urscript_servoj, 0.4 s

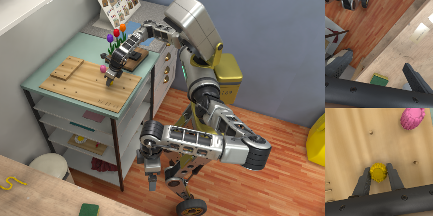R joints 67 55 -77 114 -124 89 86, 456 -252 31, 30 -16 -94, -46 -89 0, 34. L joints 28 115 -15 115 116 -94 16, 291 431 234, 0 0 -100, 0 100 0, 110. Torso joints 415. Base. Camera 342 889 1056, -11 -67 -74, -99 11 5
servoj([1.1710, 0.9513, -1.3359, 1.9979, -2.1665, 1.5569, 1.4957]) # right
rq_move(177) # right
servoj([0.4878, 2.0068, -0.2600, 2.0034, 2.0284, -1.6380, 0.2869]) # left
rq_move(0) # left
set_torso([0.415])
set_base([0.000, 0.000, 0.0000])

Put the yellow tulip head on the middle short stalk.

servoj([1.1766, 0.9521, -1.3327, 2.0006, -2.1604, 1.5631, 1.4948]) # right
rq_move(184) # right
